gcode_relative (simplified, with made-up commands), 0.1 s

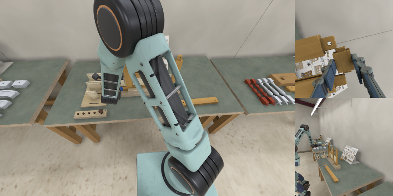R 594 270 334, 100 0 0, 0 2 100, 39. Base. Camera -5 129 728, 61 -5 -79, -8 -100 0

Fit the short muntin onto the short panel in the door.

G91 G1 X0.2 Y0.0 Z-2.2 A-0.7 B-0.2 C0.0 S28.1
